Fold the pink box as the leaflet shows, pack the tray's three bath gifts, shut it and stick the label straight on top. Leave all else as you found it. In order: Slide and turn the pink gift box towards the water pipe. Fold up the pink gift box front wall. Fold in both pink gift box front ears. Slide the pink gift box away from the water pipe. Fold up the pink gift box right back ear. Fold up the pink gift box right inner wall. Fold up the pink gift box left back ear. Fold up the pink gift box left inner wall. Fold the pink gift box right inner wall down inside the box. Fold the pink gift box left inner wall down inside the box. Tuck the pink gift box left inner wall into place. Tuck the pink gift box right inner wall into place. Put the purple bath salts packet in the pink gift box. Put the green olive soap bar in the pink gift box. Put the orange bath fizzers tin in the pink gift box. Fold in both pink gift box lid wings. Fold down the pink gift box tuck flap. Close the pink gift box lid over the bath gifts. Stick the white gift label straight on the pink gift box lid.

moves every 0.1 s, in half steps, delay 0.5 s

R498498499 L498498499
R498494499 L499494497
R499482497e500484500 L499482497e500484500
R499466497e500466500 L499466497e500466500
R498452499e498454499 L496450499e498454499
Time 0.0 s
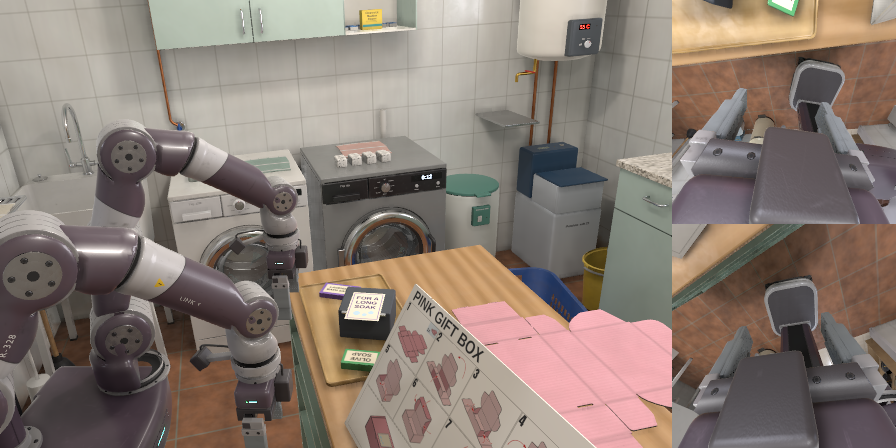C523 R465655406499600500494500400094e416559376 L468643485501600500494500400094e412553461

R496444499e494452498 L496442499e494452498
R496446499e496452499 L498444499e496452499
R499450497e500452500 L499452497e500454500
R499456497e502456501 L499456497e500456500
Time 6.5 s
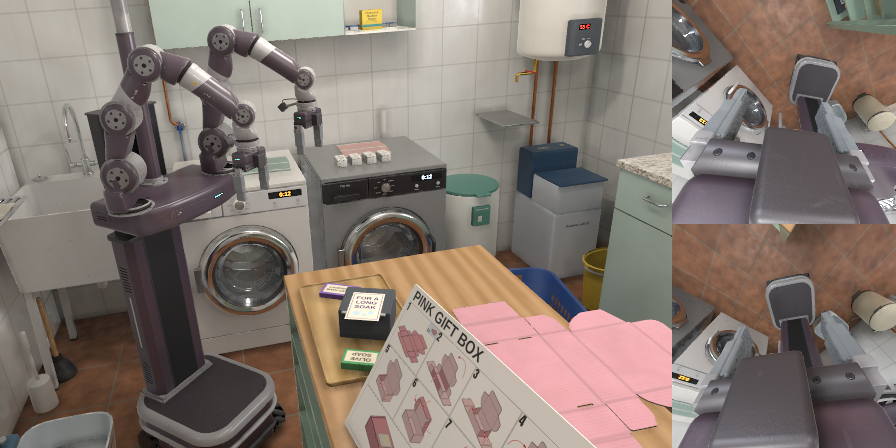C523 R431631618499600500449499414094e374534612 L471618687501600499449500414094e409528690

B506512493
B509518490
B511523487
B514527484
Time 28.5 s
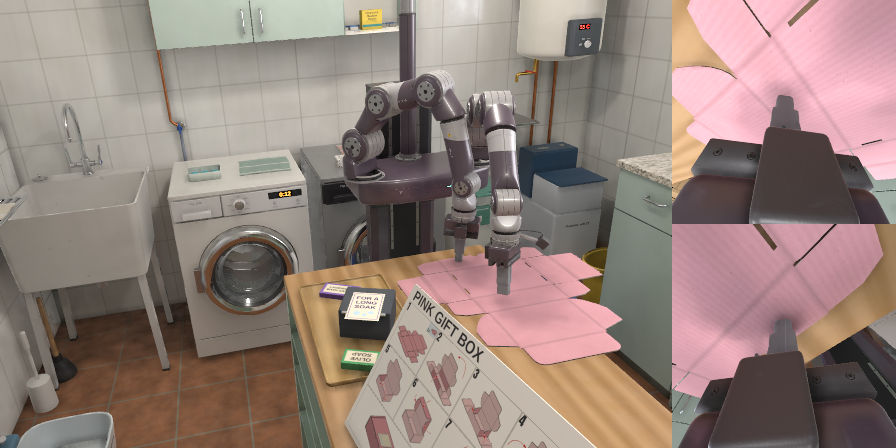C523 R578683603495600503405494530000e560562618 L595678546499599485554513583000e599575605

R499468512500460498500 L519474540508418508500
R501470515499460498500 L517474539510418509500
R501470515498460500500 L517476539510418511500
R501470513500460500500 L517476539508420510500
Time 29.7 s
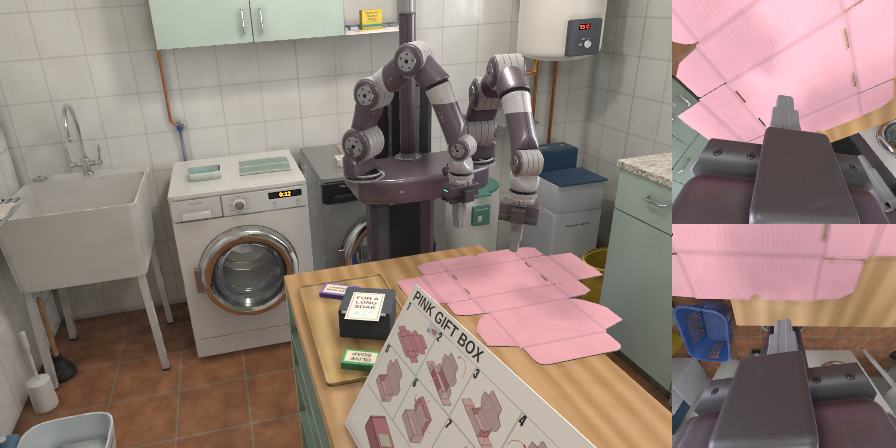C523 R578660610498600500412498453000e549544631 L607660569492600497407493535000e608554619

L500500502502498500500
hold
R500504502500496500500 L496506499
R501524504500476500500 L485536492498500508500
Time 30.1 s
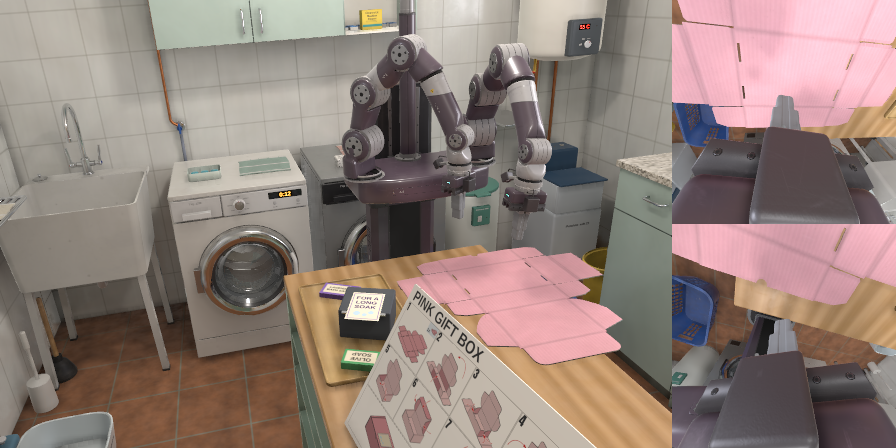C523 R578655612500600499425500434000e545540635 L610656576487599496402487485000e611548625

R505546505500454500500 L471572483496500517500
R509558504500444498500 L464594477495500521500
R509558504500442498500 L464596477493500521500
R507558506500442500500 L469580482494500517500
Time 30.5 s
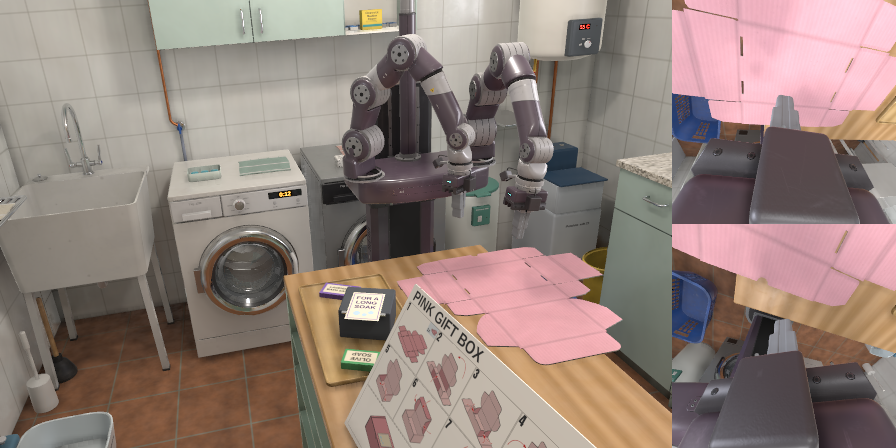C523 R578654613499600500428499431000e544539635 L610655576486599497404486477000e612548626

R506558508498440500500 L476558488495500513500
R506558508499440498500 L485536492
R506558508500442500500 L492520498497500503500
R507554506500446500500 L496510499
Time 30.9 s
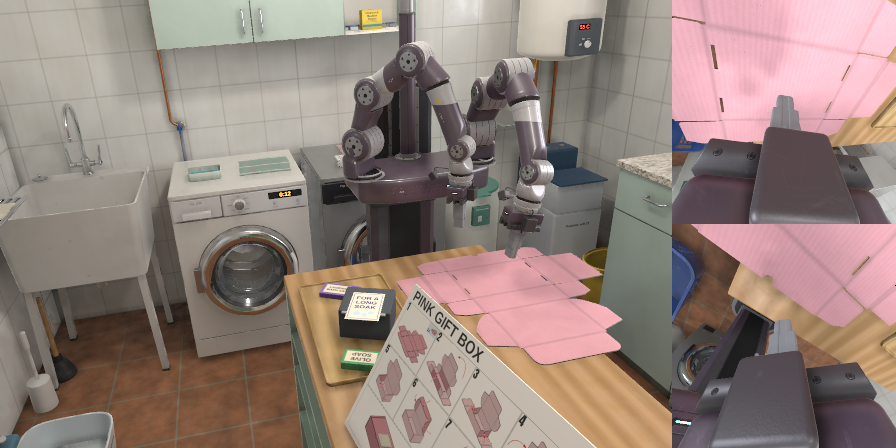C523 R580664613500600500454500411000e550544632 L605671573475597495406474477000e613557618

R505546505500452500500 L500506500
R501532502499472498500 L500508502
R500518502499490498500 L497510503
R498510501 L498506501
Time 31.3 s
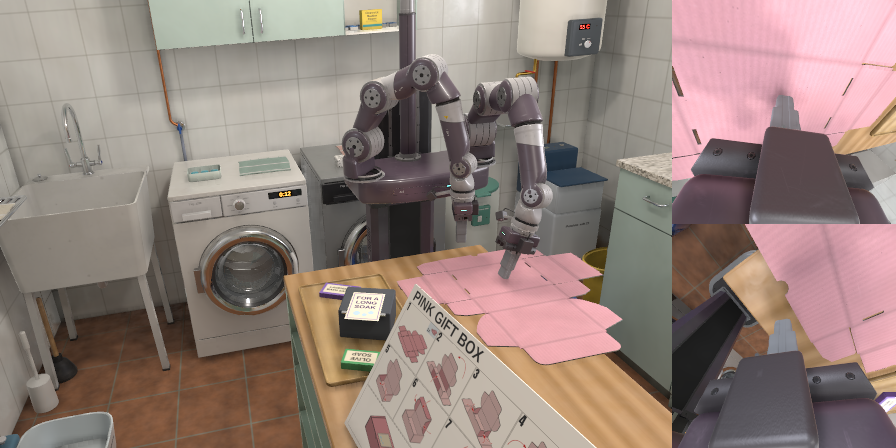C523 R581676614500600500496500400000e558553628 L601682570468594493408467478000e614568611

R498506501
R500506500
R500508500
hold
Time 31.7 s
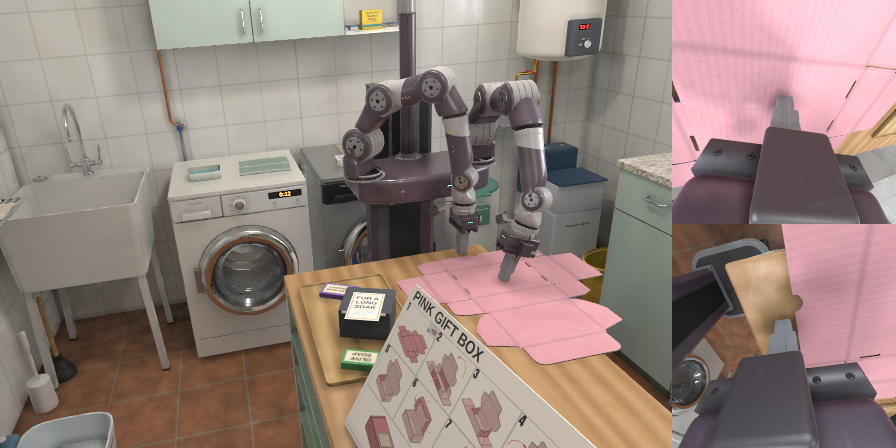C523 R583685615500600500523500403000e564561626 L601684570467594492408466478000e615570611

hold
R501504494 L495508503
R501502488 L495512503
R502500482 L495516503
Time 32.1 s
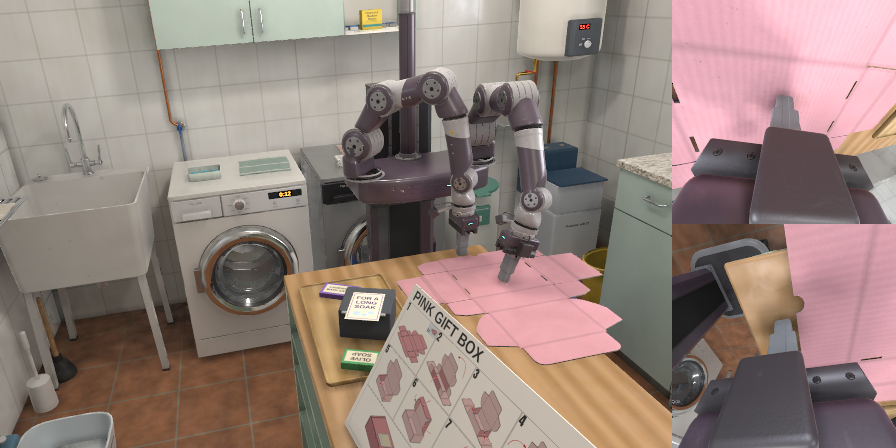C523 R582686615500600500523500403000e564562625 L601684570467594492408466478000e615570610

R502500484 L493518504
R500500490 L493518504
R499500496500500500500
hold
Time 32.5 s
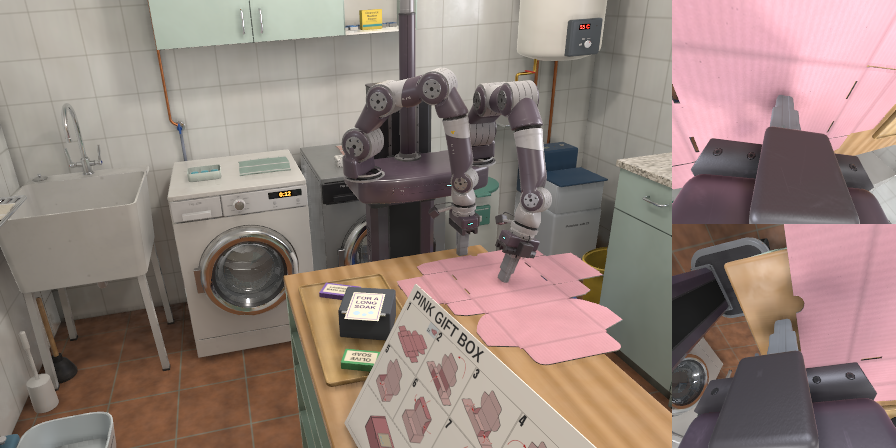C523 R582686615499600500523500403000e564562625 L601684570467594491408466478000e615571610

hold
R500498492
R500496490
R502492490
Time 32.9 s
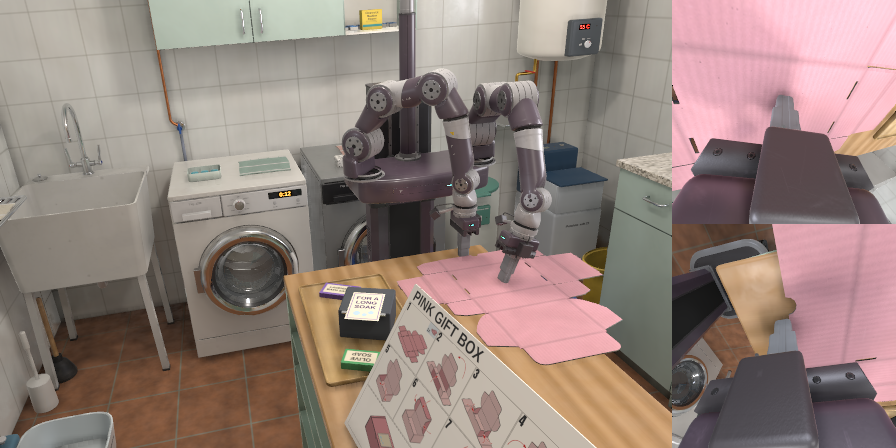C523 R583686613500600500523500403000e564562624 L601684570468594491408466478000e615571610

R502488490
R502484490
R502480490
R505474489
R503472486
